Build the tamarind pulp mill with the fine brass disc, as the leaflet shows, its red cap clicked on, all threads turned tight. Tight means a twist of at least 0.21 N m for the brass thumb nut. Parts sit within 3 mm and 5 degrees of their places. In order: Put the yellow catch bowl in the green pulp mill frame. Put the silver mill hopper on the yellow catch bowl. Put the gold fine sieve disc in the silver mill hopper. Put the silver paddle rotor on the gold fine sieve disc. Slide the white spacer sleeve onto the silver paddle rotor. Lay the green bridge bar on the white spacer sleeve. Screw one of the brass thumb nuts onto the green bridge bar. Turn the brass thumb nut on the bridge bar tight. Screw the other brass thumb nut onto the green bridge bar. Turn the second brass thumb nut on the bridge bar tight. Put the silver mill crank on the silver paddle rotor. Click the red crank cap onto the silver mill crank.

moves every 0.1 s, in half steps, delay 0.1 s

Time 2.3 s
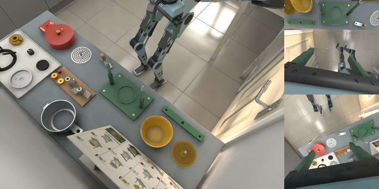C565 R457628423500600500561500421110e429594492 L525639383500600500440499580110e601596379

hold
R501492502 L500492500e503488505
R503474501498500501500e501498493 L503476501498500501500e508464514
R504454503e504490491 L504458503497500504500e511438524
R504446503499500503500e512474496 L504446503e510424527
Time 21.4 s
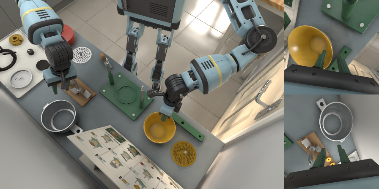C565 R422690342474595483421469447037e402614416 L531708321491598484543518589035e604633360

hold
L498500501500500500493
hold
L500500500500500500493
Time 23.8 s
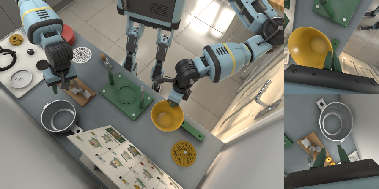C565 R422690342474595483421469447037e402613416 L540698333490598485549518585004e615628364

L531484597502516499500e552486533
L499484600502516499500e521490514
L470484596500516500500e493500495
L448488589500514500500e464508476
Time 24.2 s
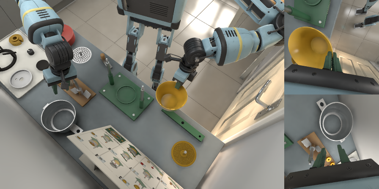C565 R422690342474595483421469447037e402613416 L545694354489598486559518579004e627625371

L434488581500510500500
L421490569500506500500
L413492558
L410496539
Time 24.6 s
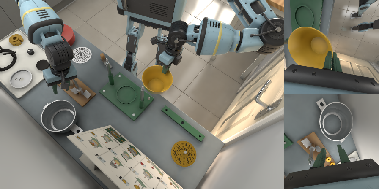C565 R422690342474595483421469447037e401614416 L530692371489598486564518575004e614628364

L412498518
L421500492e418502478
L433502472
L439502462
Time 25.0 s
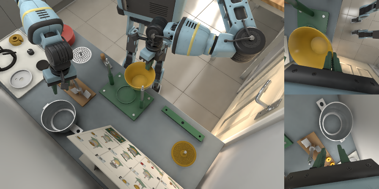C565 R422691342474595483421469447037e401614416 L512692373489599487564517575004e593631357

L445502461
L455500467
L467500477
L482500487
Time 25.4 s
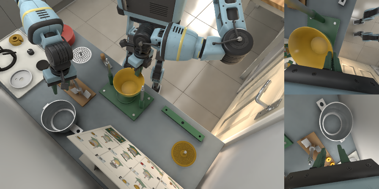C565 R422690342474595483421469447037e401614416 L500692366489599488564517575004e583631355

L495500496498500501500
L500498500
hold
L500502500
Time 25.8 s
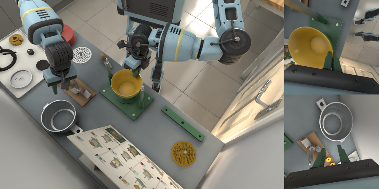C565 R422690342474595483421469447037e401614416 L499693365489598487564517575004e581631355

L497516499
L495532498
L494542497
L495544496
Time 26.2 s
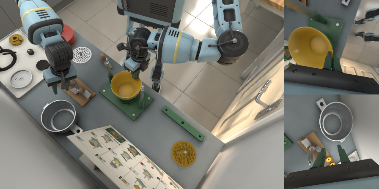C565 R422691342474595483421469447037e401614416 L498697364489599487564517575004e580633356

L498534496
L500522500
hold
L501502502
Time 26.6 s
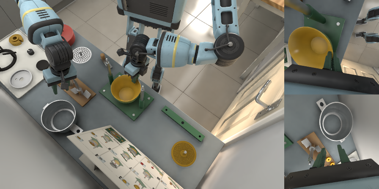C565 R422690342474595483421469447037e401614416 L498704364488598487564517575004e579638357

hold
L500500500
L500500500500500500519
hold
hold
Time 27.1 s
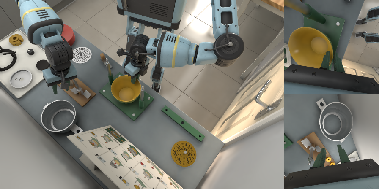C565 R422690342474595483421469447037e401614416 L498704364488598487564517575020e579638357

hold
L500498500
L501482502
R500500500 L505462504
L508438502500496500500e509462491
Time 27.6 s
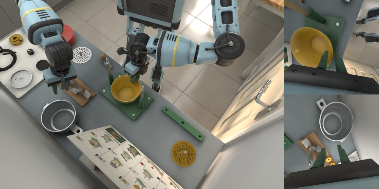C565 R422691342474595483421469447037e401614416 L498701364488598487564517575023e580637357

L513420495500490500504
L520412478503480501500
L526412463505470502508
L531412456505466502500
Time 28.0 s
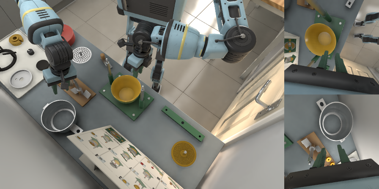C565 R422691342474595483421469447037e401614416 L502684361489599487555517582023e583628355

L530412454505466502512
L528414455505466504500
L526422459504468503500e524456503
L524440464504474503500
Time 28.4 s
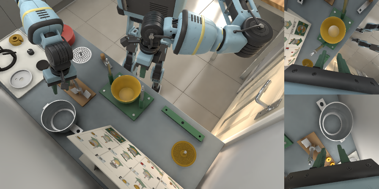C565 R422691342474595483421469447037e401614416 L508665352490599488532514594035e590619355

L518460470504478503500
L515484476503482501500
L511494483500486500500
L514502479501486502500
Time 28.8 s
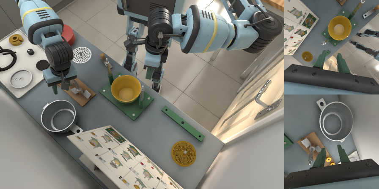C565 R422691342474595483421469447037e402614416 L512658346491599489517512598035e594614355

L517510473501480502500
L524522464502474504500
L528532460502470504500
L531538456502466504500
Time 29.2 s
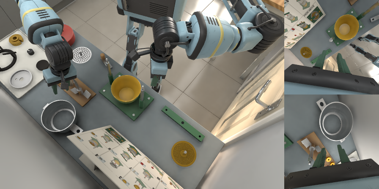C565 R422691342474595483421469447037e402614416 L516661339491599489500511599035e597616356

L530538454503466505500
L530536454503466505500
L532536453500466504500
L530536454500466504500
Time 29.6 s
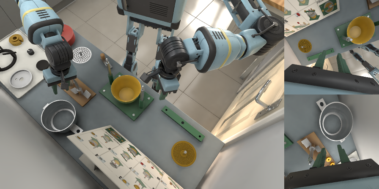C565 R422691342474595483421469447037e402614416 L523669329490599489473508596035e602620358

L530536454500466504500
L530536454500466504500
L530536454500466504500e512510505
L530536454498466505500e509508504
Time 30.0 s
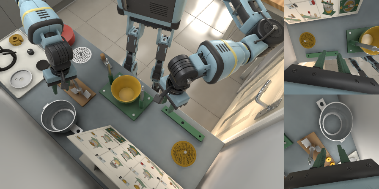C565 R422691342474595483421469447037e402614416 L530677318490599487449506586035e605624359

L532534453498466505500
L532534453498466505500
L530536454498466505500
L528536455498468505500
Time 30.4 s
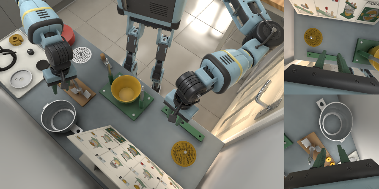C565 R422691342474595483421469447037e401613416 L536685308490598484428504569035e606627360

L530536454497468504500
L532536453496466505500
L532536453496466505500
L532536453497466504500
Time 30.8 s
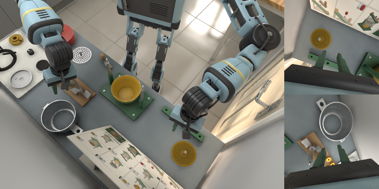C565 R422691342474595483421469447037e401614416 L543693298491598480412501548035e605631360

L529534453496466505500
L527532458495470503500
L526530463496474502500
L516530475496482502500
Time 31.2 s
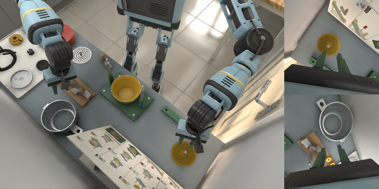C565 R422691342474595483421469447037e402614416 L549701288493597477403500525035e602635360

L509530486498490501500
L502518495
hold
hold
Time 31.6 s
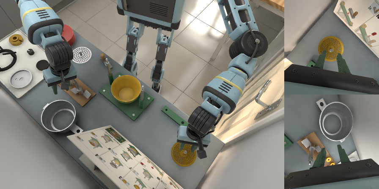C565 R422691342474595483421469447037e402614416 L551706285494597476402499518035e599637360

hold
R514504488
R531510472
R547514457500498500500
R554518448
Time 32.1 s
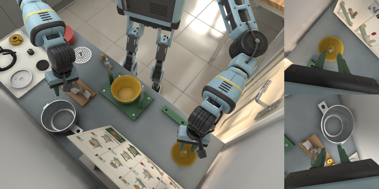C565 R425692339475595483421469447037e405615413 L551706285494597475402499518035e599637360

R544528460
R526534477
R508534489
R498530492
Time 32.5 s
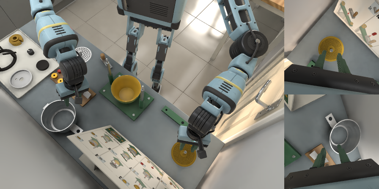C565 R435697331475595483422469446037e416620406 L551706285494597475402499518035e599637360

R492534493
R490540494
R490540494
R490532494
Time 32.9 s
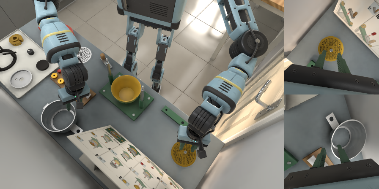C565 R433705329475595483422469446037e419625405 L551706285494597475402499519035e599637360

R495518496
hold
hold
R501500502500500500463
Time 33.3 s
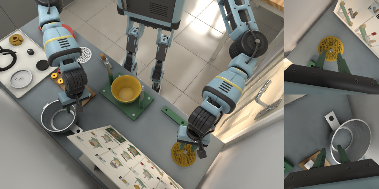C565 R432710328475595483422469446037e420628405 L551706285494597475402499519035e599637360

hold
hold
hold
hold
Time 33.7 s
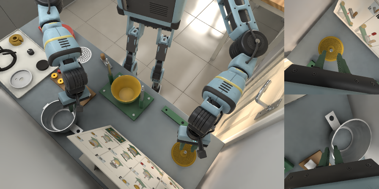C565 R432710328475595483422469446008e420628405 L551706285494597475402499519035e599637360

R500500500
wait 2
R500484500
R504462503
R514436506
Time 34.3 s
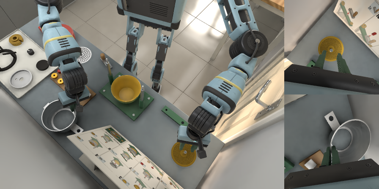C565 R432709329475595483422470446004e420628405 L551706285494597476402499519035e599637360

R532420513
R547416520500502500500
R561420524
R565426529
